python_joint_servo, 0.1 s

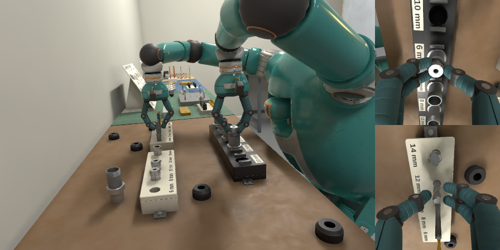R joints 121 53 -82 91 -77 89 -117, 536 -93 940, 1 0 -100, 100 1 1, 17, tips 0 -18 145, 12 17 146, -12 16 146. L joints 132 65 -80 135 -66 82 96, 321 100 967, -1 1 -100, 100 -1 -1, 15, tips 0 16 145, 12 -16 146, -12 -16 146. Torso joints 396. Base. Camera 487 778 1175, -6 -96 -27, -99 8 -7
right.servo_j([2.118, 0.923, -1.426, 1.580, -1.346, 1.545, -2.039])
right.gripper.move(0.017)
right.move_thumb(0.000, -0.018, 0.145)
right.move_index(0.012, 0.017, 0.146)
right.move_middle(-0.012, 0.016, 0.146)
left.servo_j([2.303, 1.137, -1.399, 2.356, -1.154, 1.438, 1.677])
left.gripper.move(0.015)
left.move_thumb(0.000, 0.016, 0.145)
left.move_index(0.012, -0.016, 0.146)
left.move_middle(-0.012, -0.016, 0.146)
torso.move(0.396)
base.move(0.000, 0.000, 0.000)

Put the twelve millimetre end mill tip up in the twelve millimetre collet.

right.servo_j([2.116, 0.923, -1.426, 1.581, -1.347, 1.543, -2.039])
right.gripper.move(0.011)
right.move_thumb(0.000, -0.014, 0.145)
right.move_index(0.012, 0.013, 0.146)
right.move_middle(-0.012, 0.012, 0.147)
left.servo_j([2.302, 1.137, -1.399, 2.358, -1.156, 1.437, 1.678])
left.gripper.move(0.000)
left.move_thumb(0.000, 0.003, 0.139)
left.move_index(0.012, -0.004, 0.142)
left.move_middle(-0.012, -0.006, 0.142)
